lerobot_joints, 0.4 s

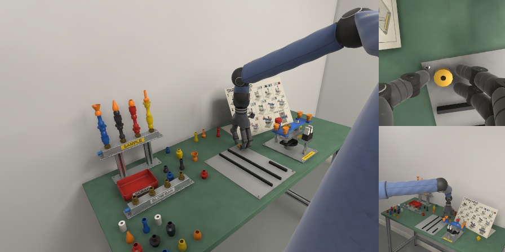R joints 98 35 -124 80 -62 11 -44, 882 -325 880, 0 0 -100, -100 0 0, 38, tips 0 -31 176, 15 30 178, -15 30 178. Torso joints 780. Base. Camera 40 272 1495, 84 -32 -44, -39 -92 -7
{"j1.pos": 97.8, "j2.pos": 34.5, "j3.pos": -123.6, "j4.pos": 79.8, "j5.pos": -62.2, "j6.pos": 11.0, "j7.pos": -44.0, "grip.pos": 25, "thumb_x.pos": 0.0, "thumb_y.pos": -30.9, "thumb_z.pos": 176.5, "index_x.pos": 15.2, "index_y.pos": 29.5, "index_z.pos": 177.9, "middle_x.pos": -15.2, "middle_y.pos": 29.5, "middle_z.pos": 177.9, "t1.pos": 779.8, "forward.pos": 0.0, "left.pos": 0.0, "turn_left.pos": 0.0}

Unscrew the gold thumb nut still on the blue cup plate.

{"j1.pos": 102.5, "j2.pos": 36.8, "j3.pos": -122.0, "j4.pos": 83.3, "j5.pos": -66.7, "j6.pos": 12.1, "j7.pos": -42.5, "grip.pos": 25, "thumb_x.pos": 0.0, "thumb_y.pos": -31.0, "thumb_z.pos": 176.4, "index_x.pos": 15.2, "index_y.pos": 29.7, "index_z.pos": 177.9, "middle_x.pos": -15.2, "middle_y.pos": 28.8, "middle_z.pos": 177.8, "t1.pos": 779.9, "forward.pos": 0.0, "left.pos": 0.0, "turn_left.pos": 0.0}
